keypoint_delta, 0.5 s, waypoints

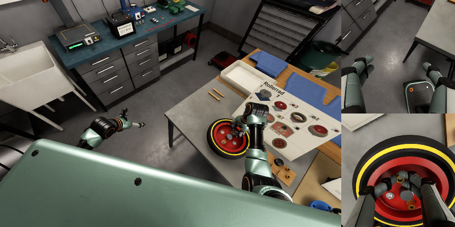R 384 711 299, 0 100 0, 38 0 -93, 5, tips 0 -11 144, 12 9 145, -12 13 146. L -211 646 341, 25 79 56, 92 0 -40, 107, tips 0 63 145, 12 -61 147, -12 -62 147. Base. Camera 797, 0 86 51, 100 0 0

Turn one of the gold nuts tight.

R503490496493500507503500494t500495501i500505500m500505500 L500500500495500501504500498t500500500i500500500m500500500 B500500500
